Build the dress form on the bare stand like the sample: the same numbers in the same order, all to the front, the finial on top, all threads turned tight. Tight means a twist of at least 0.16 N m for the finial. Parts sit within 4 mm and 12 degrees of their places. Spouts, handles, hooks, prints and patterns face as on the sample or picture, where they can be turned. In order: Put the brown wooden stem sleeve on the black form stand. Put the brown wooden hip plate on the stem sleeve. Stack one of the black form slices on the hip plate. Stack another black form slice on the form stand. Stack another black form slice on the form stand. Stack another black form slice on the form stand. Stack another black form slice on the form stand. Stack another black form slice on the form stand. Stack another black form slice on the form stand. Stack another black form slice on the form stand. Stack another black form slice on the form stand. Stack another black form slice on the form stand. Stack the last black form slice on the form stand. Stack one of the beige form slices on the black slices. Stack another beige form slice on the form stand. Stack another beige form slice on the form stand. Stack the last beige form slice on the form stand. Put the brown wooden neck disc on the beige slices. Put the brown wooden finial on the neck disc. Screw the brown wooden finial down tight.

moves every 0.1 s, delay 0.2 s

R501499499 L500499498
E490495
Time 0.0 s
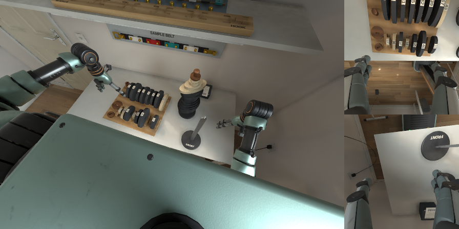C564 R588659308500600500405500532126t500425646i512574647m488574647e565627236 L416634356500600500595500468126t500575645i512426647m488426647e375567288 E518563

E465484
R500500498 L501498498 E431468
E399454
E378444
E375442
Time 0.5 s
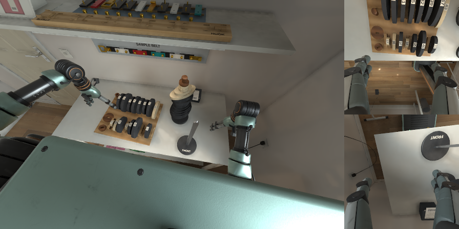C561 R580660316500600500402500521126t500425646i512574647m488574647e564628242 L403635345500600500598500479126t500575645i512426647m488426647e370568273 E512560

E390449
E421464
hold
hold
hold
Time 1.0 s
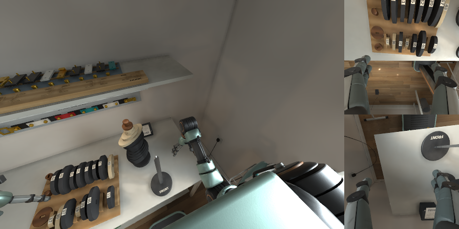C544 R519665342500600500408500460126t500425646i512574647m488574647e549632273 L358640263500600500592500540126t500575645i512426647m488426647e373573185 E476544

hold
hold
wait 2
R499491505504501502500t500508500i500492500m500492500 L508503496500497498500
R497482511508501504500t500512500i500488500m500488500 L516508494499493496500
R495473517512501506500t500511500i500489500m500489500 L523512493498489493500
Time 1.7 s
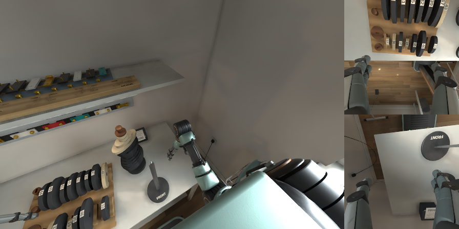C543 R514665343500600500410500457126t500425646i512573647m488573647e547633275 L358640257501600500590499544126t500575645i512426647m488426647e375573180 E474543

R494467521515502507500t500509499i500490499m500490499 L528515494497486491500
R493461522517503508500t500507500i500489500m500489500 L530516495496484491500
R493458522518503508500t500506500i500489500m500489500 L532517496496483491500
R494457520518503509500t500506500i500488500m500488500 L534516496496483490500
R496457518517503509500t500507500i500489500m500489500 L534514495495484490500
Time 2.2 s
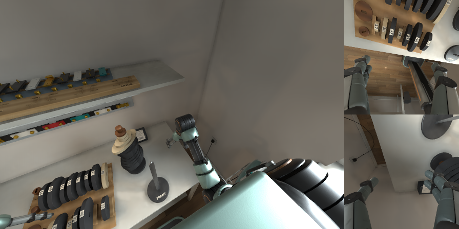C543 R511651352490597522408500460100t500440646i512557647m488557647e547632277 L369647255513599497579491561126t500575645i512426647m488426647e377580179 E474543

R497456517517503509500t500507500i500489500m500489500 L534513496494484491500
R498456516518503509500t500508500i500488500m500488500 L534512497494484491500
R499455514518504509500t500508500i500490500m500490500 L535511497493484491500
R499456513517504509500t500509500i500495500m500495500 L535509497493485491500
R500456513517504509500t500509500i500497500m500497500 L535508497493485491500
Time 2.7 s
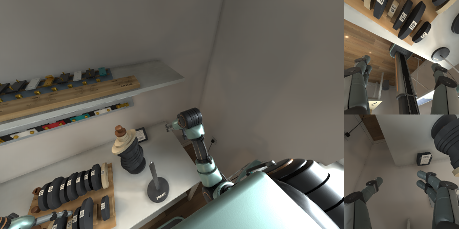C543 R507625364477580556406497465071t500451646i512539647m488539647e547632279 L388656253533594494552487585126t500575645i512426647m488426647e384594178 E474543

R501457513518504509500t500509500 L535507498492485490500
R502462513517504509500t500502499i500496499m500496499 L535506498491485491500
R502467514515504509500t500511498i500489498m500489498 L535505498490485491500
R503477515512504507500t500503500i500498500m500498500 L536503498490485491500
R503487513508503505500t500512498i500494499m500494499 L535502499490486491500
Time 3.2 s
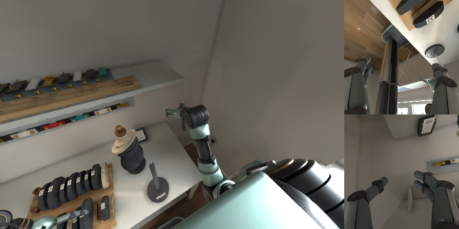C543 R507603372471555578405492471055t500461645i512533646m488533646e548631281 L407660252550586492524494597126t500575645i512426647m488426647e393605179 E474543

R502495507505502502500t500498501i500505501m500505501 L534501499489486492500
R501498502502501501500 L534500499489486492500
Rt500495501 L533499499489486492500
L533498499488487491500
L532496499488487492500
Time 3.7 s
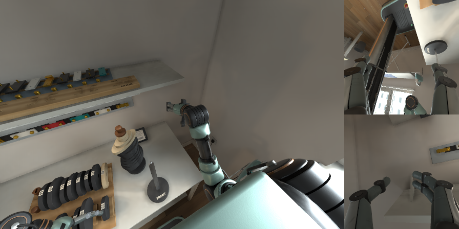C543 R507598376471545585404489473049t500466645i512532647m488532647e549631281 L425661251565576492499512599126t500575645i512426647m488426647e404615179 E474543

Ri500501500m500501500 L531495500488487492500
L531494500487488492500
L531494500487488492500
L530493500487488492500
L529492500486489492500
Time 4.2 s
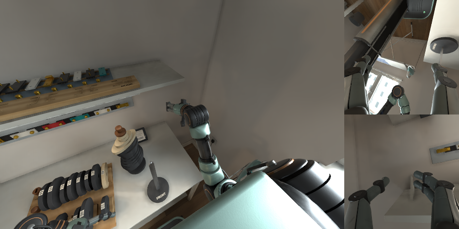C543 R507598376471545585404489473052t500465646i512534647m488534647e549631282 L442659252577563492480536591126t500575645i512426647m488426647e416622179 E474543

L528491500486489492500
L527490500486489492500
L525490501486490492500
L525489501485490492500
L524489501485490492500
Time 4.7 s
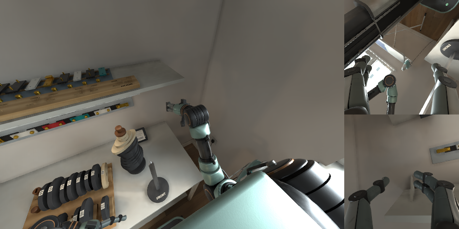C543 R507598376471545585404489473052t500465646i512534647m488534647e549631281 L456654252587550495469561573126t500575645i512426647m488426647e428626179 E474543

L523489501485490492500
L522488501484491493500
L521487501484491493500
L519487501485491492500
L518487501485491492500
